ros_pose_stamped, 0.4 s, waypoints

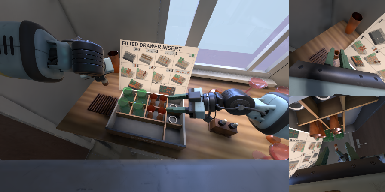R 420 -110 152, 24 87 -42, -96 27 1, 53. L 550 200 210, 65 28 -71, 40 -92 0, 18. Base. Head 0 52. Camera 193 0 494, 62 0 -79, 0 -100 0
right_pose: {position: {x: 0.4204, y: -0.1097, z: 0.1522}, orientation: {x: -0.507, y: 0.674, z: 0.328, w: 0.426}}
right_gripper: {position: 0.0526}
left_pose: {position: {x: 0.5503, y: 0.1997, z: 0.2103}, orientation: {x: -0.904, y: -0.189, z: -0.376, w: 0.078}}
left_gripper: {position: 0.0177}
base: {forward: 0.0000, left: 0.0000, turn_left: 0.000}
head: {pan: -0.001, tilt: 0.906}

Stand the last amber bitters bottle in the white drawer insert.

right_pose: {position: {x: 0.4201, y: -0.1099, z: 0.1522}, orientation: {x: -0.509, y: 0.677, z: 0.325, w: 0.420}}
left_pose: {position: {x: 0.5499, y: 0.1999, z: 0.2097}, orientation: {x: -0.905, y: -0.189, z: -0.373, w: 0.076}}
left_gripper: {position: 0.0006}
base: {forward: 0.0025, left: -0.0064, turn_left: -0.185}
